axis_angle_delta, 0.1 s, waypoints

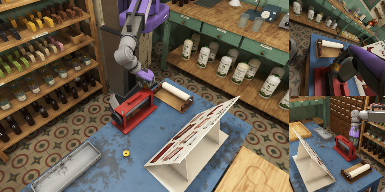R 362 -500 146, -2 -3 -100, 75 66 -4, 22, tips 14 29 121, 24 65 123, 6 66 123, -8 29 65, -17 31 57. Base. Camera 747 -1151 852, -36 60 -72, 85 53 2

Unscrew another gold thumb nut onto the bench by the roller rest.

position: 0.0 0.0 0.0; rotation: 0.01 0.01 1.00 34.6; gripper: 0.8; thumb: 0.4 2.4 -1.0; index: -0.2 -1.3 -0.4; middle: -0.1 -1.4 -0.6; ring: 0.0 0.0 -0.1; little: 0.1 0.0 0.1
base: 0.0 0.1 0.0
